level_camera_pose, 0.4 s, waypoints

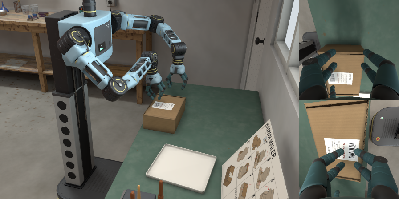R 45 722 1444, 19 98 -7, -93 20 30, 22, tips 19 -19 131, 19 19 131, -19 19 131, -19 -19 131. L 162 708 1558, 0 100 -1, 95 -1 -31, 61, tips 19 39 131, 19 -38 131, -19 -38 131, -19 38 131. Base. Camera 1619, 0 46 89, 100 -1 0
R511681611519598493407520530022t500500500i500500500m500500500r500500500 L541677639500600499595499469061t500500500i500500500m500500500r500500500 B500500500

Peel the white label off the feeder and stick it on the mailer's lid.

R516688610500600500405500531022i500501500m500501500 L541673658500600500595500470069t500503500i500495500m500495500r500505500
